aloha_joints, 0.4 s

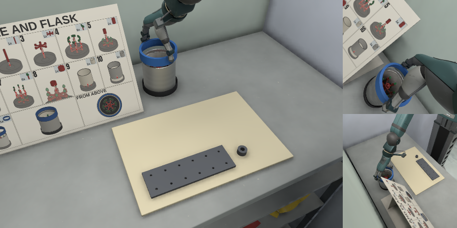R joints -10 63 73 7 1, 755 141 135, 0 1 -100, 99 17 0, 96, tips 15 -17 120, 21 105 124, 4 104 125. Torso joints 817. Base. Camera 131 447 573, 61 -34 -72, -50 -87 -1
[-0.179, 1.101, 1.266, 0.126, 0.009, 1.00, 0.015, -0.017, 0.120, 0.021, 0.105, 0.124, 0.004, 0.104, 0.125, 0.817, 0.000, 0.000, 0.000]

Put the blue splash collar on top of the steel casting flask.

[-0.179, 1.125, 1.257, 0.111, 0.009, 0.96, 0.015, -0.012, 0.121, 0.020, 0.093, 0.127, 0.004, 0.102, 0.125, 0.817, 0.000, 0.000, 0.000]
